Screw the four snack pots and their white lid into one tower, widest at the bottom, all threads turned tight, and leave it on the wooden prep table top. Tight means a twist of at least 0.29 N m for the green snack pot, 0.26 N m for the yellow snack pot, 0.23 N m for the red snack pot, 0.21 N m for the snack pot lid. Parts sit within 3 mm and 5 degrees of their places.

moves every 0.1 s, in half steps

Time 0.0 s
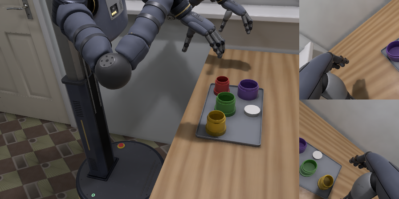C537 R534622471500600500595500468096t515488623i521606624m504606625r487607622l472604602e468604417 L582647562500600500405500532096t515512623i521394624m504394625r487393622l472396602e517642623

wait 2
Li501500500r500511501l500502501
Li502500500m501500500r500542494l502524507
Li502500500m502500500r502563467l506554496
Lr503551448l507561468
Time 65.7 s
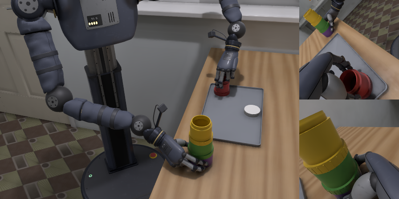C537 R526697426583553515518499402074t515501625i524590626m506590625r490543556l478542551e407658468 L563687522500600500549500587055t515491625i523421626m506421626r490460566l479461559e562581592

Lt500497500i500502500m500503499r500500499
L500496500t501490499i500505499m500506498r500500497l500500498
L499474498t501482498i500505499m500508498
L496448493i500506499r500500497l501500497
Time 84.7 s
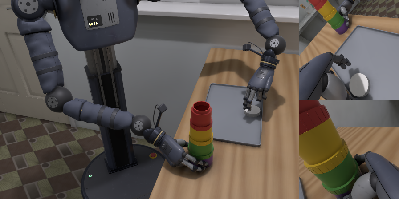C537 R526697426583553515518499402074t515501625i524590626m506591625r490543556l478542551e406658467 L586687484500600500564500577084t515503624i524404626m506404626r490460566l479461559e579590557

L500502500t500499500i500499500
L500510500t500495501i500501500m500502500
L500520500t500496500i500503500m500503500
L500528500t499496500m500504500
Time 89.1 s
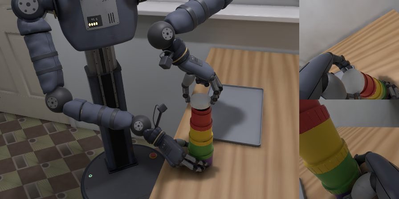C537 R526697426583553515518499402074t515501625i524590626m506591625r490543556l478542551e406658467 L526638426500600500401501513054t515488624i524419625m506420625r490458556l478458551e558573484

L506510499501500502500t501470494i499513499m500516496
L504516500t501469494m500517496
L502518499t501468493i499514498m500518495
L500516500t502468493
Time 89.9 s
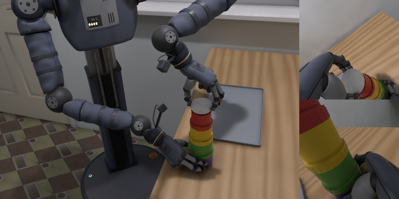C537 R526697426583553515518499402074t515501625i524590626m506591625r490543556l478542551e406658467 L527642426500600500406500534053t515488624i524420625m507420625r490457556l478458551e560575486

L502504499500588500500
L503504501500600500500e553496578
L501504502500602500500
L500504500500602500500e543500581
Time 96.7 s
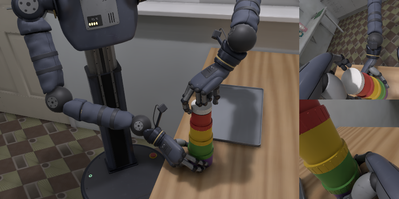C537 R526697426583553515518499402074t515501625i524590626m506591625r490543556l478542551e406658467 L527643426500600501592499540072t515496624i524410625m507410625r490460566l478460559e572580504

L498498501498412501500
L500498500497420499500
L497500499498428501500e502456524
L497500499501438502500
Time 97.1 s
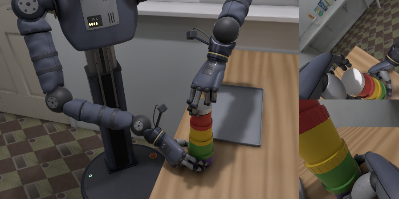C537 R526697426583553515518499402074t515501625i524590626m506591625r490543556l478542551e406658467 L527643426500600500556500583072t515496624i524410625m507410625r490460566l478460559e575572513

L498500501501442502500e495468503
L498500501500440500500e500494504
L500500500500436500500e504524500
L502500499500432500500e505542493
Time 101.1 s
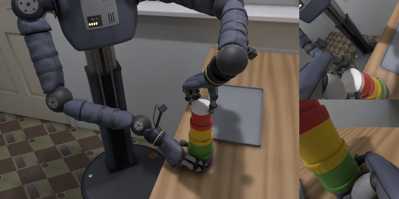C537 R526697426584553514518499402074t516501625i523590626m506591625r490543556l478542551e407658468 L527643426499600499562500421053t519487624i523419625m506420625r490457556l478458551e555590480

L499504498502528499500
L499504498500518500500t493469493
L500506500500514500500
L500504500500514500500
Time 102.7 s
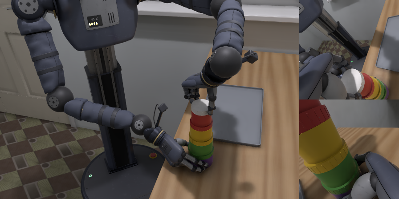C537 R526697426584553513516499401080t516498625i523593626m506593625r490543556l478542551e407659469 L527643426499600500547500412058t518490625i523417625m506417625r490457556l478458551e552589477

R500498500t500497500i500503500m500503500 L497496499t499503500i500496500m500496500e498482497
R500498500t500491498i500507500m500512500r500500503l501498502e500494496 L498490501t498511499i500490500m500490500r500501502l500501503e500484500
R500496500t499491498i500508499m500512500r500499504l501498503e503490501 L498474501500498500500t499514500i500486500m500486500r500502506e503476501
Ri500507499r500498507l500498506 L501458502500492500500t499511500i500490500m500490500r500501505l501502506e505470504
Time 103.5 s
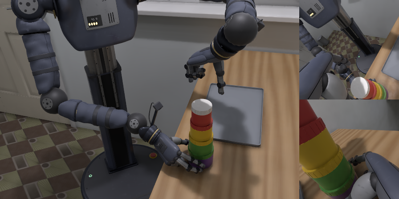C537 R521693425584553514517499401096t515488623i523604625m506607625r490541564l479539558e402658466 L532624430500600500569500427087t515505625i523403626m506403626r490459563l478460558e558578483

R443462493r500499502 L559454549500460500500r500500502e558482575
R435456490 L558470546501466502500r500500502l501500501
R429456487 L545484535503478501500
R428454485 L531486524500488500500r500501501
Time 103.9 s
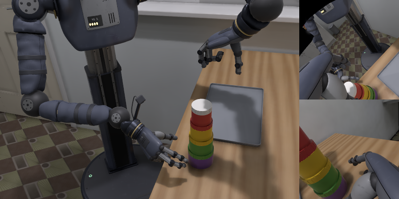C537 R507684422583553514517499401096t515488623i523604625m506607625r490540566l479539559e387657461 L543618439500600500583500444086t515503625i523403626m506403626r490459565l479460559e568575497

R426454486e424472474 L516492512r500501501l500501501
R430454489e425468476 L506498506
R437460489e435470481
R446464489e444472485
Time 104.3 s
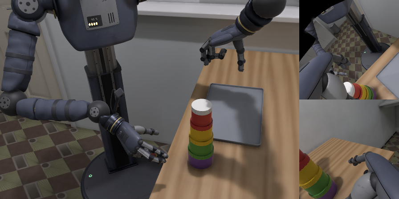C537 R492675420584553514517499401096t515488623i523604625m506607625r490540566l479539559e371651457 L544617440500600500583500445086t515503625i523403626m506403626r490460566l479461560e570575500

R458472491
R469480494
R483490498
hold
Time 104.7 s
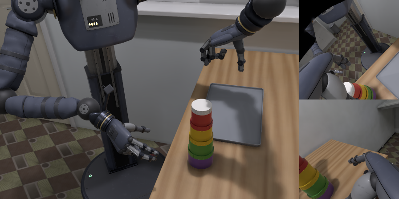C537 R487671419584553514517499401096t515488623i523604625m506607625r490540566l479539559e364647455 L545617440500600500583500445086t515503625i523403626m506403626r490460566l479461560e570575500

hold
hold
hold
hold
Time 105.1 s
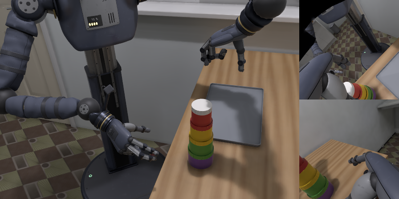C537 R487671419584553514517499401096t515488623i523604625m506607625r490540566l479539559e364647455 L545617440500600500583500445086t515503625i523403626m506403626r490460566l479461560e570575500

hold
hold
hold
hold
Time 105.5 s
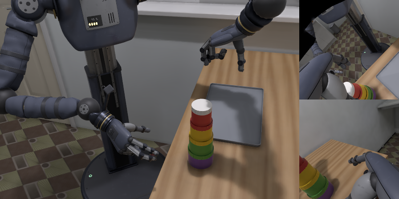C537 R487671419584553514517499401096t515488623i523604625m506607625r490540566l479539559e364647455 L545617440500600500583500445086t515503625i523403626m506403626r490460566l479461560e570575500

done
